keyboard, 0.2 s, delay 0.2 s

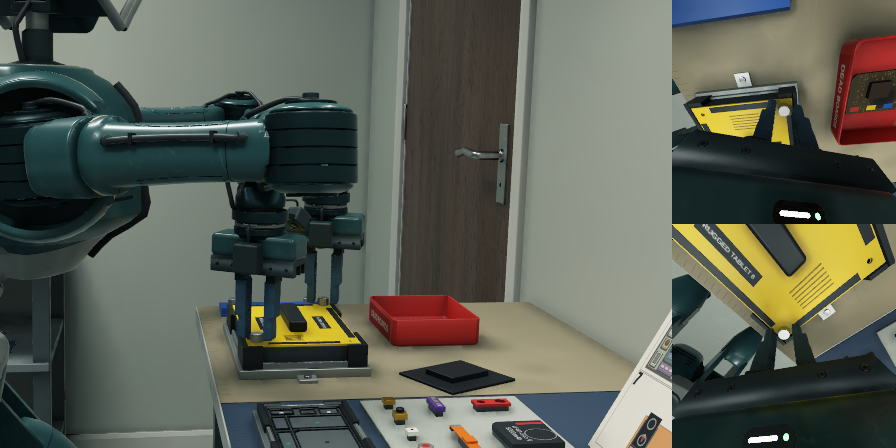R -90 312 1230, -1 100 0, 95 0 -32, 23. L -9 313 1449, 0 100 1, 99 0 -15, 23. Base. Camera 371, 0 14 99, 100 -3 0

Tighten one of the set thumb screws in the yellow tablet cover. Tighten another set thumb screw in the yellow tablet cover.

R> s1 q1 x15 L> s1 x15
